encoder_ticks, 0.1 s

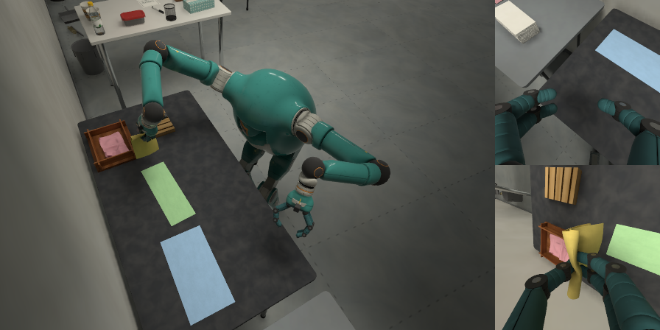R joints 160 63 -120 95 -74 103 144, 525 -284 206, -3 -54 -84, 7 84 -54, 0, tips 0 -7 147, 12 5 147, -12 5 148. L joints 21 95 38 122 -101 88 -41, 498 422 189, 57 11 -82, 20 -98 0, 56, tips 0 37 134, 12 -36 136, -12 -36 136. Torso joints 316. Base. Camera 986 576 1136, -51 -36 -78, -62 79 4
3869,2761,683,3132,1211,3222,3691,0,0,-7,147,12,5,147,-12,5,148,2287,3129,2478,3431,900,3049,1580,56,0,37,134,12,-36,136,-12,-36,136,316,0,0,2048

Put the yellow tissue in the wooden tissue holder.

3858,2830,655,3099,1157,3236,3640,0,0,9,139,12,-7,142,-12,-10,141,2287,3130,2478,3431,900,3049,1581,56,0,38,134,12,-36,135,-12,-36,136,317,0,0,2048
